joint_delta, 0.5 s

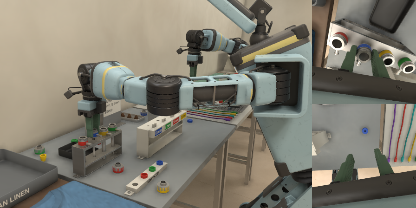R joints 134 64 -89 118 -75 101 -125, 423 -310 243, 0 0 -100, 0 -100 0, 44. L joints 112 38 -79 64 83 -95 25, 634 330 133, 0 0 -100, -1 -100 0, 31. Torso joints 404. Base. Camera 107 1190 501, 31 -91 -26, -94 -33 2

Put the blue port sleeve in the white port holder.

R498501499501498498500500 L596475530466522389495494 T501
